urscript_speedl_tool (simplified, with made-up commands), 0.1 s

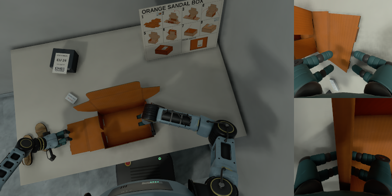R 13 1100 133, 0 100 0, -97 0 -23, 3, tips 19 -8 105, 19 11 106, -19 11 106, -19 -8 105. L -406 1092 38, 57 79 23, -73 62 -30, 41, tips 19 29 113, 19 -28 113, -19 -29 113, -19 29 113. Base. Camera 1118, 0 98 22, 100 0 0

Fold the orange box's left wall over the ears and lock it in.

right: speedl(in_tool([-0.001, -0.010, 0.001, 0.00, 0.00, 0.00]), a=5)
right: rq_move(255)
right: set_thumb([0.000, 0.000, 0.000])
right: set_index([0.000, 0.000, 0.000])
right: set_middle([0.000, 0.000, 0.000])
right: set_ring([0.000, 0.000, 0.000])
left: speedl(in_tool([0.003, -0.006, -0.002, 0.00, 0.00, 0.00]), a=5)
left: rq_move(160)
left: set_thumb([0.000, 0.000, 0.000])
left: set_index([0.000, 0.000, 0.000])
left: set_middle([0.000, 0.000, 0.000])
left: set_ring([0.000, 0.000, 0.000])
set_base([0.000, 0.000, 0.00])
